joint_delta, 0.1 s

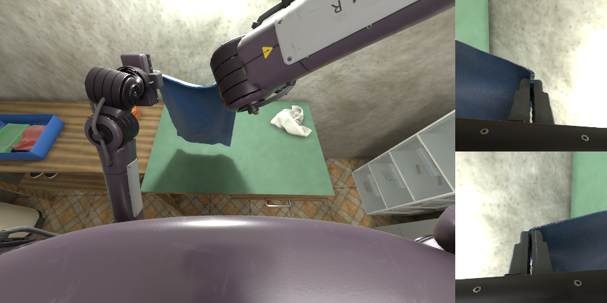R joints 144 2 -130 120 -56 -24 113, 552 -33 461, 86 -1 -51, -51 0 -86, 2. L joints 10 3 -1 134 -12 -83 -75, 555 205 462, 87 -1 -50, 50 0 87, 3. Torso joints 845. Base. Head 0 60. Camera 122 1 778, 50 0 -87, 0 -100 0

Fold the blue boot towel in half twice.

R499497502507495496509498 L494503500505499495500497 B500500500 E500500
